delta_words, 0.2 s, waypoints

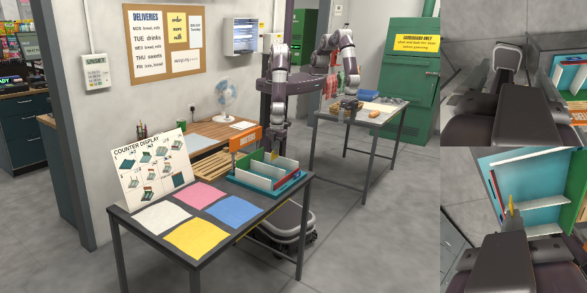R 274 634 1495, 0 100 1, -76 -1 65, 3. L 698 539 1697, 0 100 0, -83 0 -56, 94. Base. Camera 832, 0 37 93, 100 1 0

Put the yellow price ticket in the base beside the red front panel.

R right 22 down 30 near 32 tipnear 1 close 3 L right 0 B500500500
